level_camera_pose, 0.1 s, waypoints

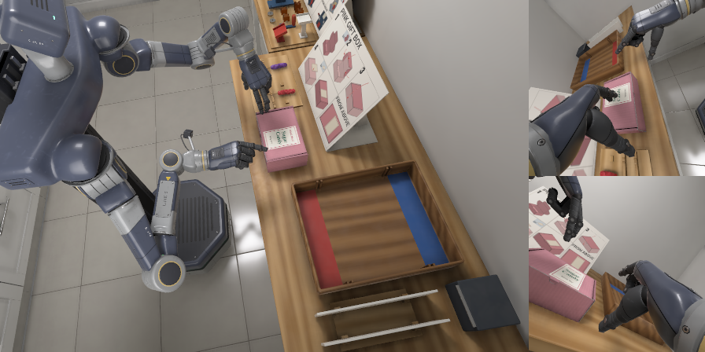R -83 816 493, 70 71 11, 70 -71 11, 70, tips 15 -11 123, 15 104 124, 6 44 74, -10 40 66, -21 39 59. L -74 781 704, 0 100 2, -52 -1 86, 96, tips 15 12 123, 24 -105 124, 6 -106 126, -10 -40 66, -22 -39 59. Base. Camera 1798, -5 88 47, 100 5 0
R479704373570571511570429511070t500500500i500500500m500500500r500500500l500500500 L482695426500600502448499586096t500500500i500500500m500500500r500500500l500500500 B500500500

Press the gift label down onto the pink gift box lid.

R480698365566574511573433513071t499500500i500502500m501499499r500501499 L478692436500600501440499580096i500500501
